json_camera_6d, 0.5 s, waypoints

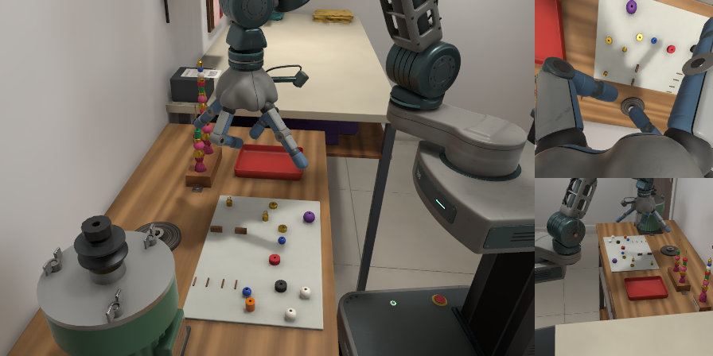R -40 -56 798, -2 84 54, -61 42 -68, 29, tips 0 -24 128, 124 0 138, 0 24 128, -124 0 138. Base. Camera 555, 1 -85 -53
{"arm": {"position": [-0.040, -0.056, 0.798], "rotation": [0.793, 0.341, -0.504, -0.608, 0.415, -0.676], "gripper": 0.029, "thumb": [0.000, -0.024, 0.128], "index": [0.124, 0.000, 0.138], "middle": [0.000, 0.024, 0.128], "ring": [-0.124, 0.000, 0.138]}, "base": [0.000, 0.000, 0.000]}

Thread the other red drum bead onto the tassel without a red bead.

{"arm": {"position": [0.013, 0.130, 0.767], "rotation": [0.847, 0.312, -0.431, -0.531, 0.446, -0.720], "gripper": 0.029, "thumb": [0.000, -0.024, 0.128], "index": [0.124, 0.000, 0.138], "middle": [0.000, 0.024, 0.128], "ring": [-0.124, 0.000, 0.138]}, "base": [0.000, 0.000, 0.000]}
